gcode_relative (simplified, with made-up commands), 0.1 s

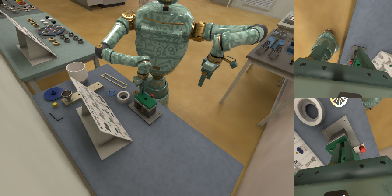R 426 -40 142, 0 0 -100, -66 75 0, 11. L 435 300 328, 0 0 -100, 86 -51 0, 81. Base. Camera 1089 104 792, -68 -11 -73, -23 97 7

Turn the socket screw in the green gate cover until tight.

T1 G91 G1 X0.0 Y0.0 Z0.0 A0.0 B-0.1 C-11.9 S0.0
